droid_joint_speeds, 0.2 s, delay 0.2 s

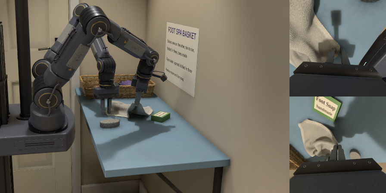R joints -1 30 13 96 -11 63 33, 448 -110 95, -13 26 -96, -26 -94 -22, 3. L joints -19 37 21 119 -41 47 -4, 330 17 15, 0 0 -100, -97 -26 0, 20. Torso joints 406. Base. Camera 49 -1615 538, 27 93 -26, 96 -27 4

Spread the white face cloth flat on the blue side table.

[0.00, 0.00, 0.00, 0.00, 0.00, 0.00, 0.00, 1.00, 0.06, 0.02, 0.02, -0.05, 0.02, 0.04, -0.12, 0.96, 0.000, 0.000, 0.000, 0.00]
